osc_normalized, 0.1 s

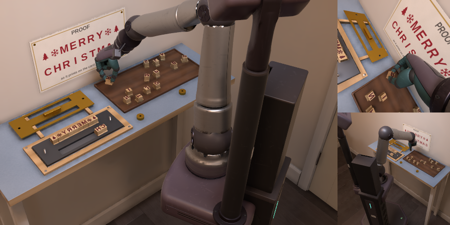R 493 -159 79, -3 -1 -100, 99 10 -3, 5, tips 15 33 124, 15 61 125, 7 45 63, -10 42 56, -22 41 51. Base. Camera -205 874 1013, 31 -68 -66, -90 -43 2

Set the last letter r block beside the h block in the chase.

[-0.024, 0.085, 0.004, -0.019, 0.005, 0.260, 1.00, 0.000, 0.000, 0.000, 0.000, 0.000, 0.000, 0.000, 0.000, 0.000, 0.000, 0.000, 0.000, 0.000, 0.000, 0.000, 0.000, 0.000, 0.000]
